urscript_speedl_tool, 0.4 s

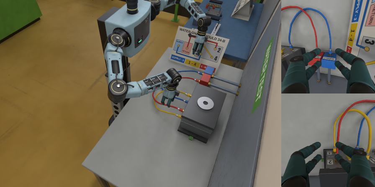R 156 945 723, -2 100 2, 50 -1 87, 35, tips 19 -26 131, 19 26 131, -19 25 131, -19 -26 131. L 411 923 1171, -5 98 -20, 47 20 86, 34, tips 19 25 131, 19 -25 131, -19 -26 131, -19 26 131. Base. Camera 1981, -1 77 64, 100 1 0

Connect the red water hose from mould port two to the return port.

speedl(in_tool([0.075, -0.050, -0.035, 0.00, 0.00, 0.00]), a=5) # right
rq_move(176) # right
set_thumb([0.000, 0.000, 0.000]) # right
set_index([0.000, 0.000, 0.000]) # right
set_middle([0.000, 0.000, 0.000]) # right
set_ring([0.000, 0.000, 0.000]) # right
speedl(in_tool([0.031, 0.169, -0.141, 0.24, -0.10, -0.02]), a=5) # left
rq_move(177) # left
set_thumb([0.000, 0.000, 0.000]) # left
set_index([0.000, 0.000, 0.000]) # left
set_middle([0.000, 0.000, 0.000]) # left
set_ring([0.000, 0.000, 0.000]) # left
set_base([0.000, 0.000, 0.000])
